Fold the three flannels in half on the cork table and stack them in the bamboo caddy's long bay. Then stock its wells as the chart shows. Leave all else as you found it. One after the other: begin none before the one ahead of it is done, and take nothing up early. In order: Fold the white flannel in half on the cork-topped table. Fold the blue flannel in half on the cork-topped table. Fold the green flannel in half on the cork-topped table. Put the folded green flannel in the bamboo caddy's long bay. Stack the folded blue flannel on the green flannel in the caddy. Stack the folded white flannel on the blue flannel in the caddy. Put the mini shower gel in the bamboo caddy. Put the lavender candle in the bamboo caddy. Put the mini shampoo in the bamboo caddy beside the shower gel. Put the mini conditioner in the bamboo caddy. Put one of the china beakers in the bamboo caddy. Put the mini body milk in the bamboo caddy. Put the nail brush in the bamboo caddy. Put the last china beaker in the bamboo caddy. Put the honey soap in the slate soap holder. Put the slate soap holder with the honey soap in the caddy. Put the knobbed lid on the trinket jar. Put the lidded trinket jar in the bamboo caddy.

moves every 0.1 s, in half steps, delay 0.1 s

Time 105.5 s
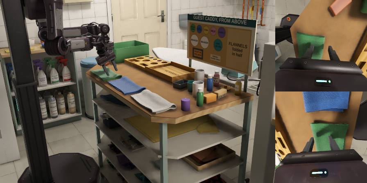C520 R455622683530594517418534455050e400560595 L442614724500600500587500549050e353561711

R494484492496500508500
R502478496494500510500
R508476498493500512500
R508476498493500512500
R506480500496500508500
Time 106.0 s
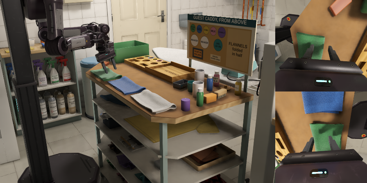C520 R455617681521597512415524453050e401560597 L442614724500600500587500549050e353561711

R502488500498500506500 L498498498
R500494498
hold
hold
hold
